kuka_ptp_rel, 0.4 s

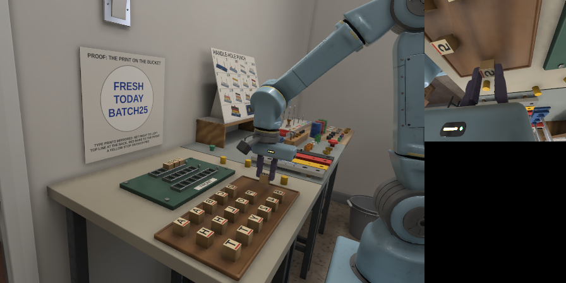R joints -16 5 -10 130 -13 52 81, 387 36 47, 0 0 -100, 100 1 0, 23. Torso joints 332. Camera 170 663 291, 50 -83 -25, -84 -53 8

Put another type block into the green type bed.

PTP_REL {A1 -1.15, A2 5.45, A3 1.18, A4 -12.55, A5 -1.78, A6 8.61, A7 -0.56}
GRIP(20.4)
